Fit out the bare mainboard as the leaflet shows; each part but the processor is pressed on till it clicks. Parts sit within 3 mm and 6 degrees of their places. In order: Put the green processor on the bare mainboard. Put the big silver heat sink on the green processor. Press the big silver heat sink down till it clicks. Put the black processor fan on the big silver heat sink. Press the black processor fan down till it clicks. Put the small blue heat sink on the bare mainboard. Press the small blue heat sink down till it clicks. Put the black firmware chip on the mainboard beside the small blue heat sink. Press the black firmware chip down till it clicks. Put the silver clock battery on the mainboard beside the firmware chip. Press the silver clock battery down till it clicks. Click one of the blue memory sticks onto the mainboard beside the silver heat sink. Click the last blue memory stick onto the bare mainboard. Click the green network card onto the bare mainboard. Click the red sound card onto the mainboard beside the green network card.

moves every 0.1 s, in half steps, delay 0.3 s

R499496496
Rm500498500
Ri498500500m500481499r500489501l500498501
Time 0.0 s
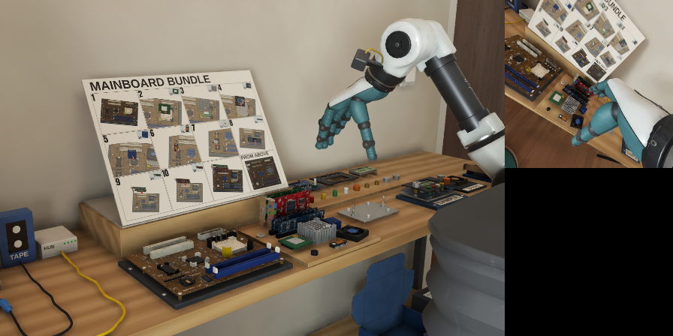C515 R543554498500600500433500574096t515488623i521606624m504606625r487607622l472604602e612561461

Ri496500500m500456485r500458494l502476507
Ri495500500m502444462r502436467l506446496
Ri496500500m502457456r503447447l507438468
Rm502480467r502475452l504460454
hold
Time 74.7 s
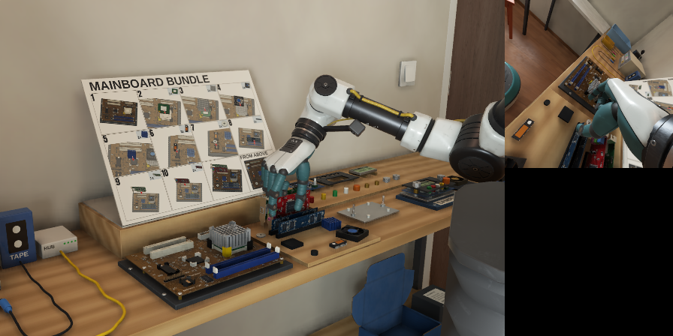C515 R523587506494600496430493429039t515509624i515584626m506544574r490541566l479539560e608547486

R601526528502488495500
R570532517502492495500
R537534508501496497500
R511524500
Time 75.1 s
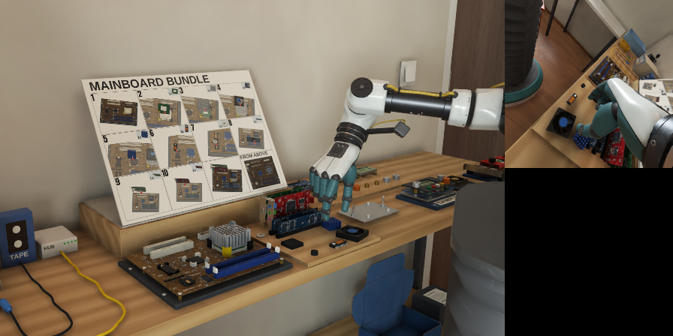C515 R547592513498600499438498422039t515509624i515584626m506544574r490541566l479539560e628531494

hold
hold
hold
hold
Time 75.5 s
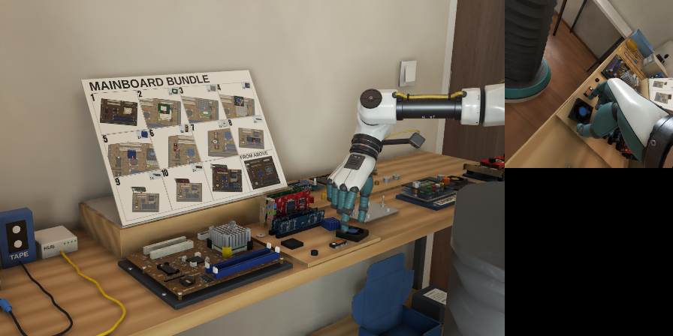C515 R552597514499600499439499420039t515509624i515584626m506544574r490541566l479539560e629531494

R499508498
R499516498502500499500
R499520496
R499514498
R499508496
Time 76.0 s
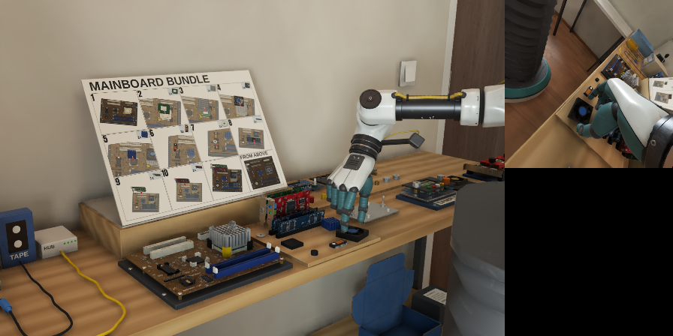C515 R552598514499600499439499421039t515509624i515584626m506544574r490541566l479539560e628533493

hold
hold
hold
hold
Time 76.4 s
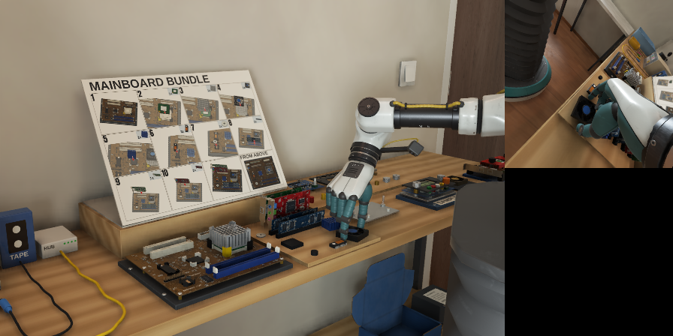C515 R552601514499600500439499420039t515509624i515584626m506544574r490541566l479539560e628535492

hold
R498498501
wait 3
Rt500505500i500496500
hold
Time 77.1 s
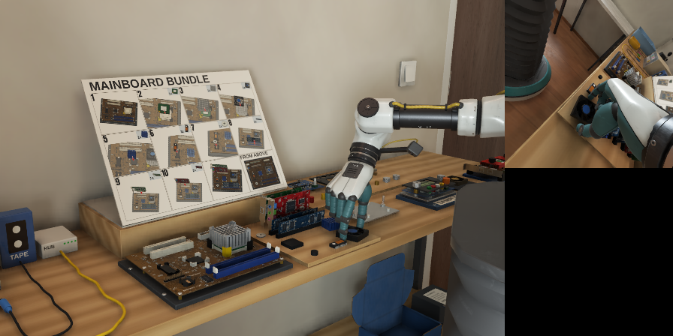C515 R552601515499600500439499420039t515509624i515584626m506544574r490541566l479539560e627536492

Ri500496500
Rt500504500i500495500
Ri500495500
Rt500504500i500495500
Rt500501500
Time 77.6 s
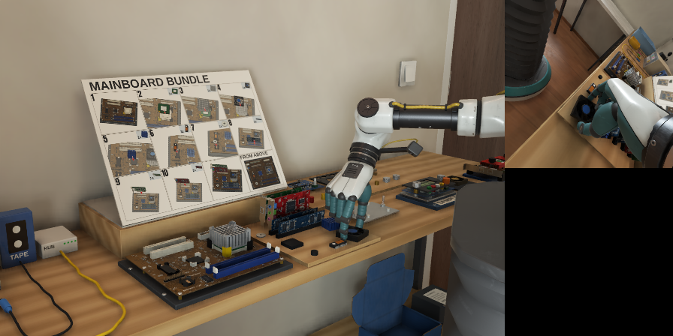C515 R552601514499600500439499420033t515514624i515580626m506544574r490541566l479539560e627536492

Rt501507500i501492499m500500498r500500499l500500498
Rt501513498i501487497m500500497r500500497
Rt501515498i501486497m500500497l501500497
R499494498t501517497i502485497m500500497r500500497
R499484496m500500497r500500497l501501497
R494470496500502500500m500500497
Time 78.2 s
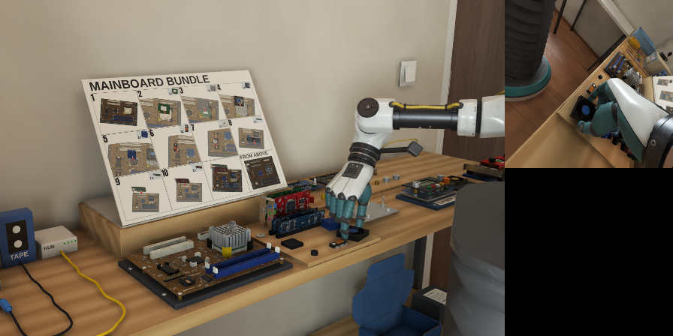C515 R552601514499600500439499420029t515516624i515576625m506544572r490541564l479539558e627536492

R482454498500508500500t501515498m500500497r499500497l500500498
R468440499500514500500m500500497r499500497l500500498
R448422497500520500500
R435412496500526500500m500500497r500501497l500501498
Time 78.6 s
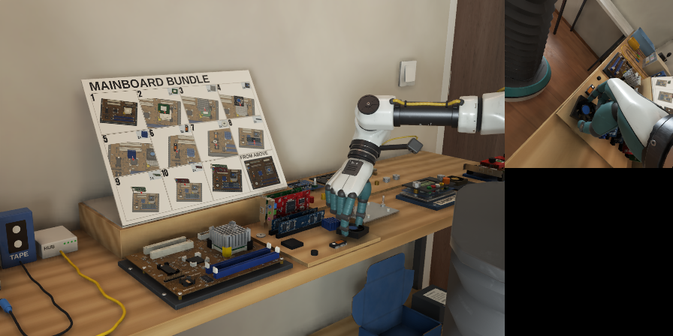C515 R551599514500600500439499421029t515516624i515576625m506544569r491541561l479540555e628534493

R433416496500526500500
R444430497500522500500
R465458498m500501498r500501499l500501498
hold
